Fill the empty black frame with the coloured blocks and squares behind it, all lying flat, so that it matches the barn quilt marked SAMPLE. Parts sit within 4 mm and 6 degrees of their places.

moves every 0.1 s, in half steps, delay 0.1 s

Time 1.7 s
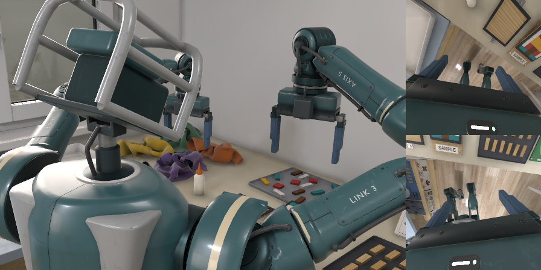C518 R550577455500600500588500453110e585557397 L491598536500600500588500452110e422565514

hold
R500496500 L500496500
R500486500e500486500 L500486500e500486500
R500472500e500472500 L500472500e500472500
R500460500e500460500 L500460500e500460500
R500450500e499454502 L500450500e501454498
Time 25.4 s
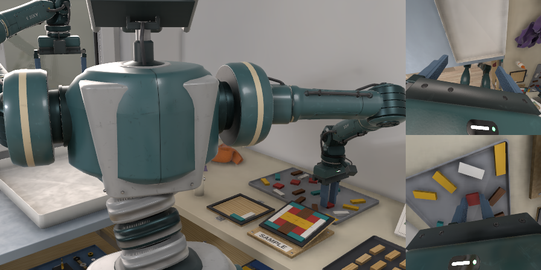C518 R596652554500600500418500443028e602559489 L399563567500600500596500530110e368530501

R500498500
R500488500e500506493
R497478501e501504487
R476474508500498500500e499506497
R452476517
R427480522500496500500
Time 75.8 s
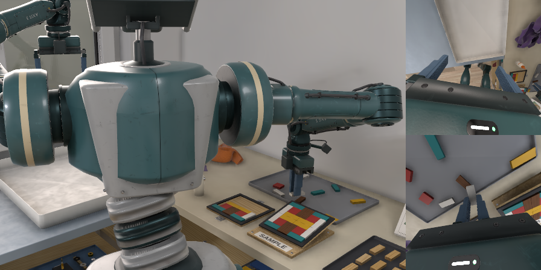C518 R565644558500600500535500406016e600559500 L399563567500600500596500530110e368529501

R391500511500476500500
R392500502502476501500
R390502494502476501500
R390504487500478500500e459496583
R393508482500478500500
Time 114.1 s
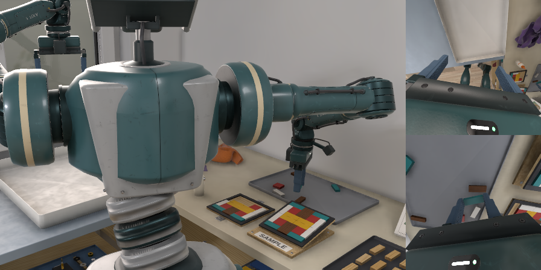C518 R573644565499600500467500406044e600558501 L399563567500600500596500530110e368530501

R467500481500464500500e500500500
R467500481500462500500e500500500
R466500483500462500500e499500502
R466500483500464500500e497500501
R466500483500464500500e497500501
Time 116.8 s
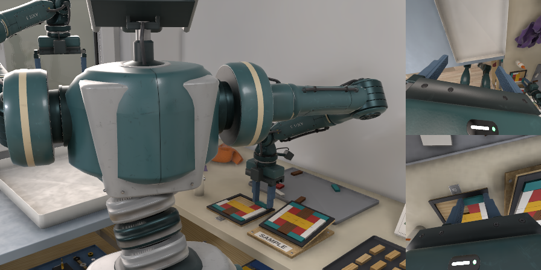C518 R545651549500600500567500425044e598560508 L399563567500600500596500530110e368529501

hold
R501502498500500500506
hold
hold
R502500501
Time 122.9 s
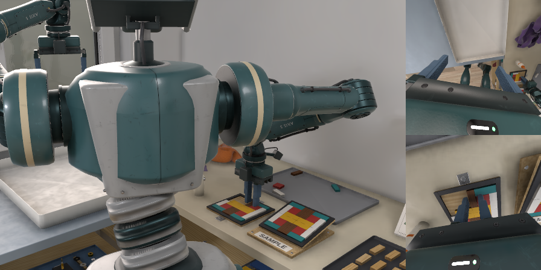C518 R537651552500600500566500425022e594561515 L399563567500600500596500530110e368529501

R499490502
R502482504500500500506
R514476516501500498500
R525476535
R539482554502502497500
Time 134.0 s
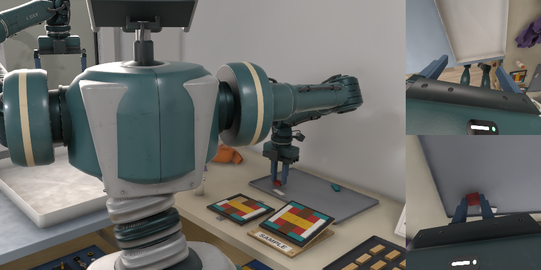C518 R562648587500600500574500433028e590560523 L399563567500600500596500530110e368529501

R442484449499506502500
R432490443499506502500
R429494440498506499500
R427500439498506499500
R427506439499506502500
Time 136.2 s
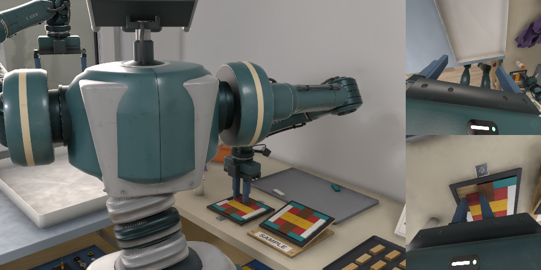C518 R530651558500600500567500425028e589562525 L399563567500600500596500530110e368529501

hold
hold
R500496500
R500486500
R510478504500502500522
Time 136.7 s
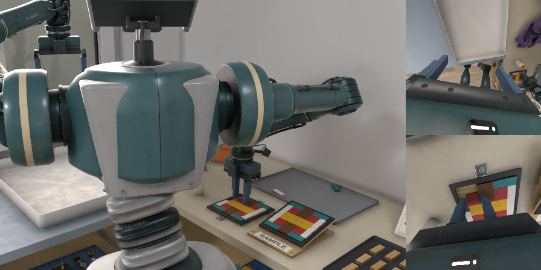C518 R530650558500600500567500425034e589561524 L399563567500600500596500530110e368529501

R527476513499506502500
R546480525499510502500
R564486534500512500500
R577492540500514500500
R584500544500516500500
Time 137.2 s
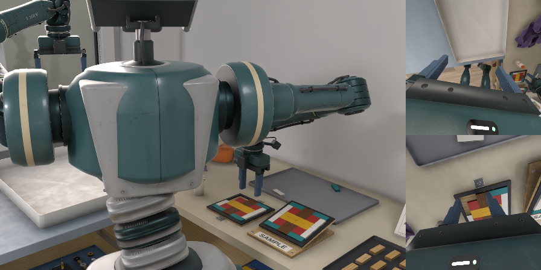C518 R541645563500600500561500420056e594560517 L399563567500600500596500530110e368529501

R582506543500516500500
R573510537501516498500
R559512530501512498500
R541514521500508500500
R523510512500504500500
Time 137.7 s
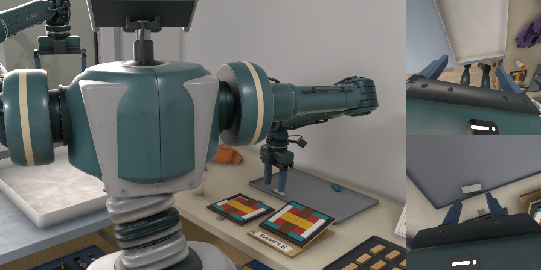C518 R560647573500600500550500413056e595560515 L399563567500600500596500530110e368529501

R510504504
hold
R500500500
hold
R500506500
R500516500
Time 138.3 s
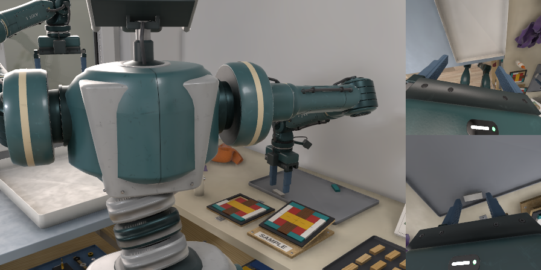C518 R562649574500600500549500413056e595560515 L399563567500600500596500530110e368529501

R500520500
R500514500
R500508500
hold
hold
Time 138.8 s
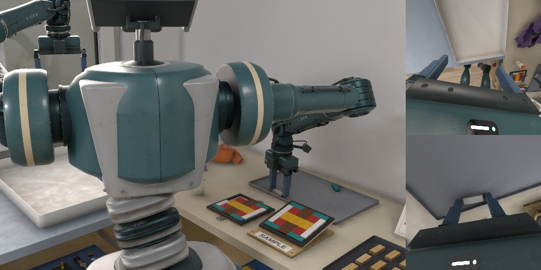C518 R562652574500600500549500413056e594560516 L399563567500600500596500530110e368529501

R500500500500500500486
hold
hold
hold
R500498500
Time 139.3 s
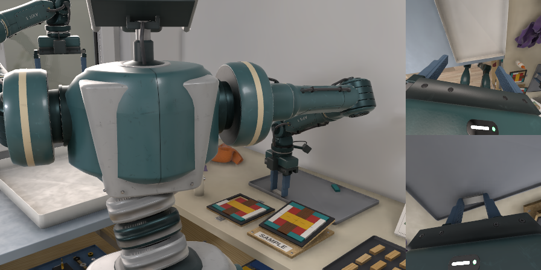C518 R562652574500600500549500413044e594560516 L399563567500600500596500530110e368529501

R500488500
R498478499
R492474497500508500500
R484474495500516500500
R475478494500524500500
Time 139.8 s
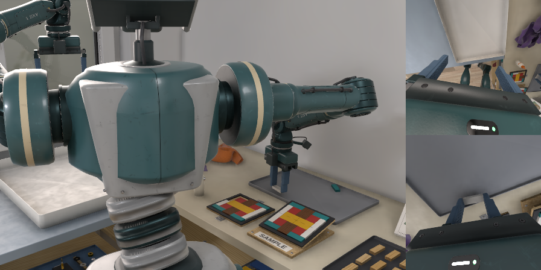C518 R560647574500600500544500410044e595560514 L399563567500600500596500530110e368529501

R470484491500532500500
R464490489500536500500
R463494488500538500500
R463496488498538499500
R464498486498538499500
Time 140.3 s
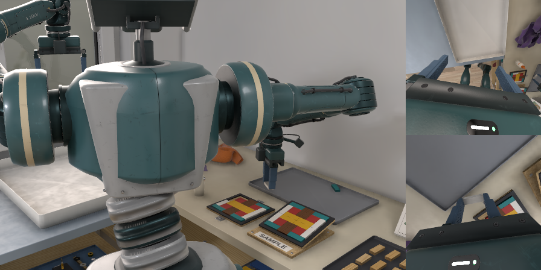C518 R551644571500600500512500401044e594560516 L399563567500600500596500530110e368529501

R464500486500538500500
R463500488500538500500
R464498489500538500500e492494516 Le500500500
R464500489500538500500
R462500490502538501500
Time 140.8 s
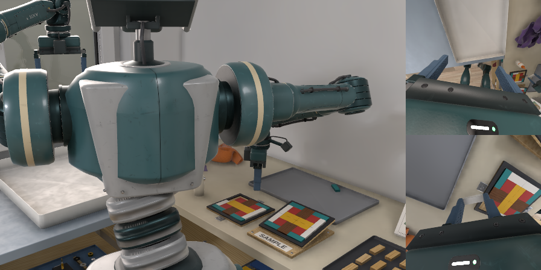C518 R541644568500600500477500403044e592559520 L399563567500600500596500530110e368529501

R464502486500538500500
R463500488500538500500
R463502488500540500500
R463504488500540500500
R465506487500538500500
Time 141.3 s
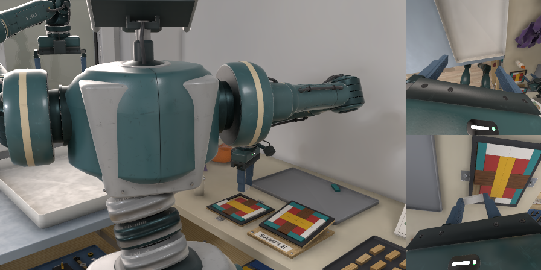C518 R531644564500600500444500417044e589560525 L399563567500600500596500530110e368529501

R467508488500534500500
R472512492500528500500
R478514493499522502500
R486514496499514502500
R494508498500508500500
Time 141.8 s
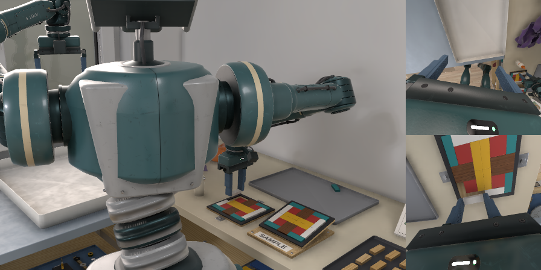C518 R524647562500600500426500432044e586562529 L399563567500600500596500530110e368529501

hold
hold
R499510497
R499518497
R502514497
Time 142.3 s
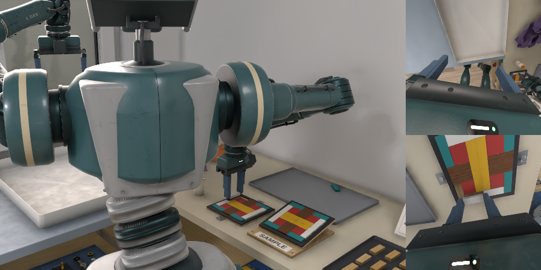C518 R524650561500600500426500433044e585563530 L399563567500600500596500530110e368529501

R505506496
R502504494
R499504494
R498504496
R497502498500500500506
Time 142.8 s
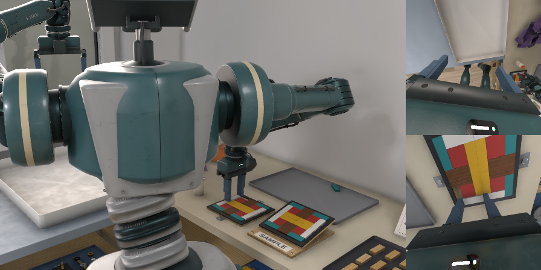C518 R524651560500600500425500433044e586563529 L399563567500600500596500530110e368529501

hold
hold
hold
hold
R500492500
R504482500500502500477
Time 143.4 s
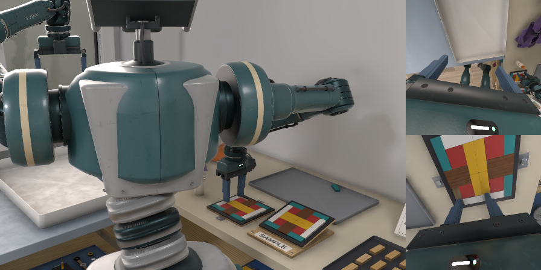C518 R524651560500600500425500433050e586563529 L399563567500600500596500530110e368529501

R522474507503506499500
R546476513506510499500
R571480519509516501500
R589486524511520502500
R600490529512522503500
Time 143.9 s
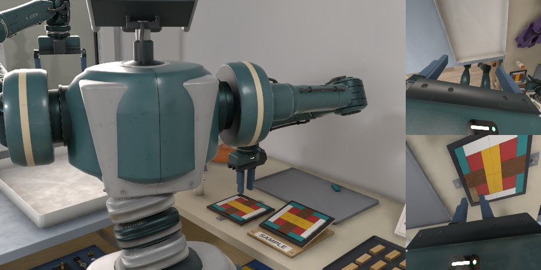C518 R538645564500600506418503442027e593560518 L399563567500600500596500530110e368529501

R605496529512524503500
R608498528512524503500
R609498529512524503500
R609498529512524503500e514496452
R609500529512524503500e511502457 Le500502500
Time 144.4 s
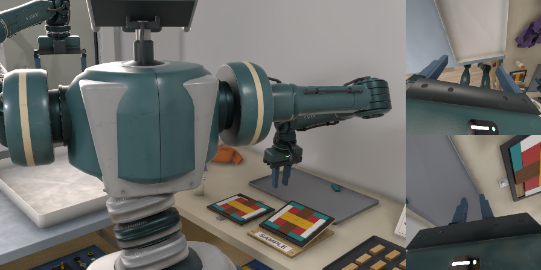C518 R567644572499599517408505462027e600558502 L399563567500600500596500530110e368530501

R609500529513524506500
R608502531513524506500
R609504529513524506500
R607504530513524506500
R600508526511522505500
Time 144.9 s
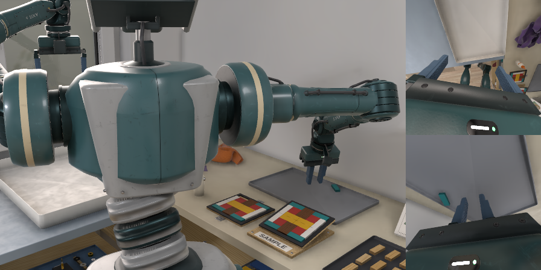C518 R596645581498596528401503484027e601558497 L399563567500600500596500530110e368530501

R585512523511518505500
R560514517507512504500
R540512511505508503500
R520508506
hold
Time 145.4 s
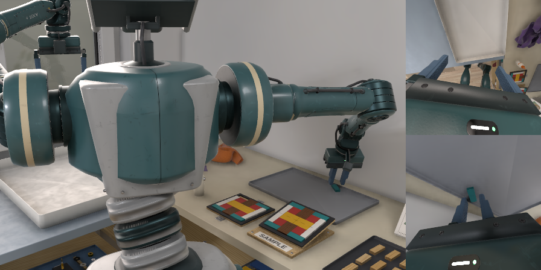C518 R611648585498594534400500495027e600559501 L399563567500600500596500530110e368530501

R500500500
hold
R500502500
R498510499500502500500
R498518499
R499518497
R500512500
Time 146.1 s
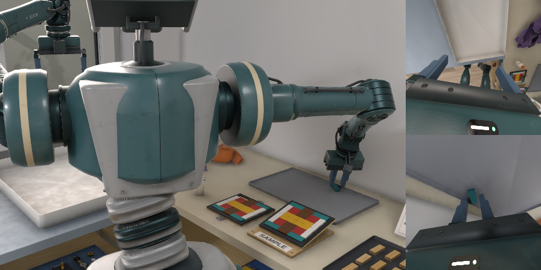C518 R611650585498594534400500496027e600559502 L399563567500600500596500530110e368530501

R500506500
hold
R500500500
R500500500500500500485
hold
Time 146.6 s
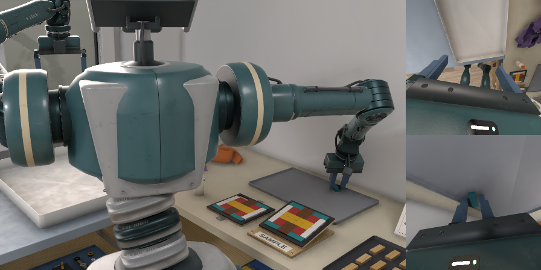C518 R611651585498594534400500495023e599559503 L399563567500600500596500530110e368530501

hold
hold
R500498500
R499488502
R496478500
R475474494498494499500
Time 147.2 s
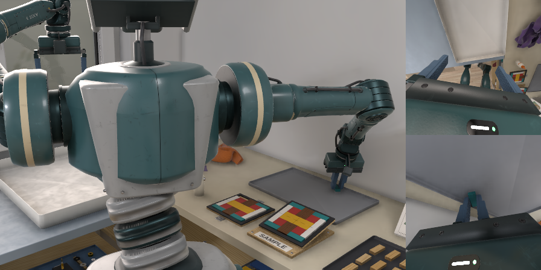C518 R610650585498594534400500496016e600559501 L399563567500600500596500530110e368530502

R454474487498488499500e505502470
R427478480498482499500e507500467
R409484475497476501500e505500470
R396490474497472501500e504498479
R388494471499472502500e502498485
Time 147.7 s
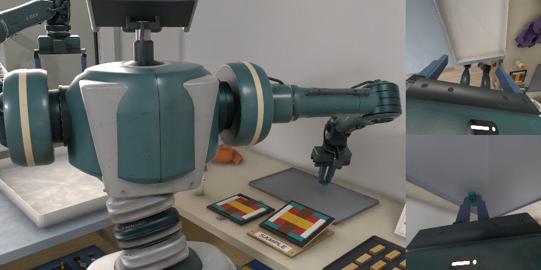C518 R593644580494594532402501480016e601558494 L399563567500600500596500530110e368529501

R387496468499472502500e502498489
R387498468500470500500
R388500471500470500500
R387502473499472502500
R388504471499472502500
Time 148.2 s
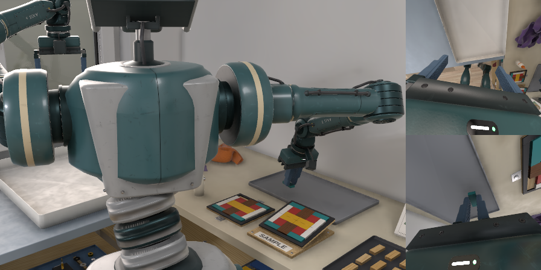C518 R563643572486595529411501455016e601558495 L399563567500600500596500530110e368529502

R389506469501472503500
R398508473502474501500
R412512477502478501500
R437514484502484501500
R458514488501488503500
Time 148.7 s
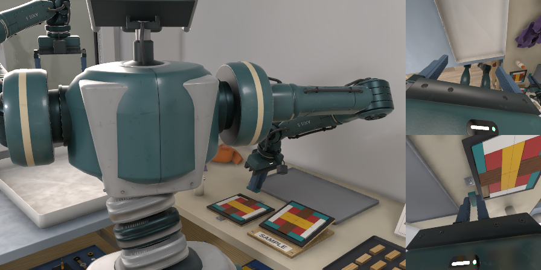C518 R537646565479594526423500436016e599559506 L399563567500600500596500530110e368529501

R480508494
R494502498500498500500
hold
hold
hold
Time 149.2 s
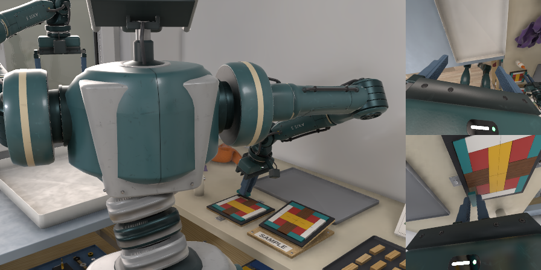C518 R533647563477594525426500433016e598559507 L399563567500600500596500530110e368529501

hold
R502500501
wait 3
R501510498
R502518497
R502514494
R499506490
R498504492
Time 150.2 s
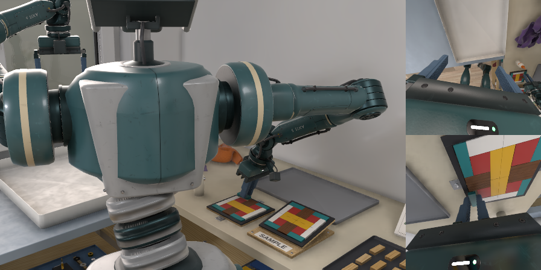C518 R533649563477594526426500433016e598560508 L399563567500600500596500530110e368529501

R499504497
R502504501
R502502501500500500510
R500502500500500500506
hold
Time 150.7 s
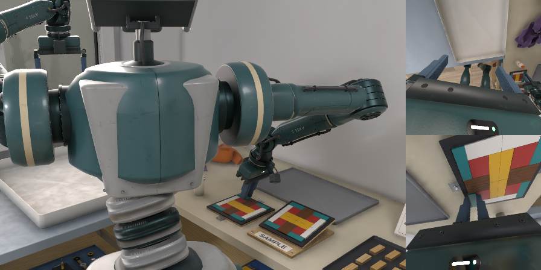C518 R533650562477594526426500433023e598560508 L399563567500600500596500530110e368529502

hold
R500500500
R500490500
R501480498498500499538
R502466494495500497500
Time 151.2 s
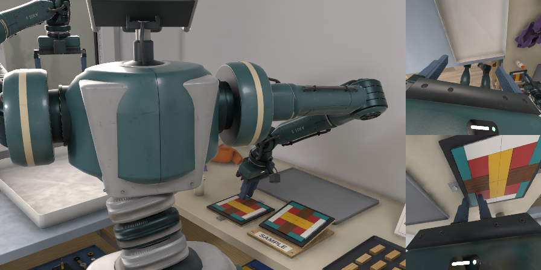C518 R533649562477594525426500433022e598559507 L399563567500600500596500530110e368529502

R502454489493500493500
R502436482489500488500
R502422478484500485500
R503410476479500484500
R504408474477500483500
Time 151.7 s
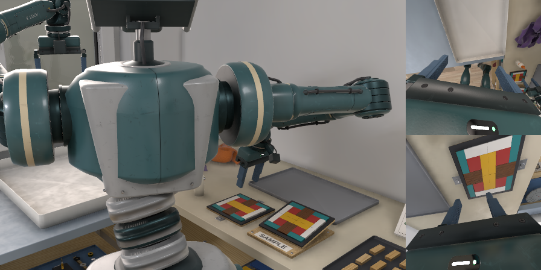C518 R534633558486598516426500433060e599558504 L399563567500600500596500530110e368529501

R504412474480500483500
R504424479484500485500
R502444485488500490500
R501464491491500492500
R500482496
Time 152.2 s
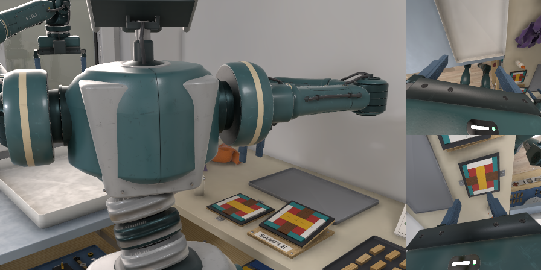C518 R535613552499600502425500433060e598557508 L399563567500600500596500530110e368529501

hold
hold
hold
hold
hold
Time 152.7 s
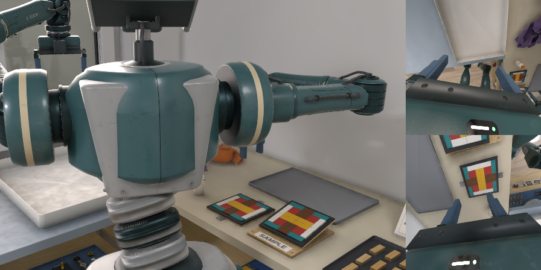C518 R535612552500600500425500433060e598557508 L399563567500600500596500530110e368529501

hold
hold
hold
hold
hold
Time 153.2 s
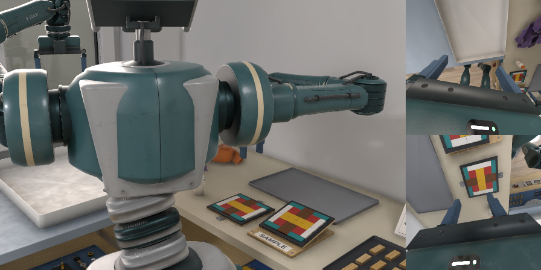C518 R535612552500600500425500433060e598557508 L399563567500600500596500530110e368529501

done
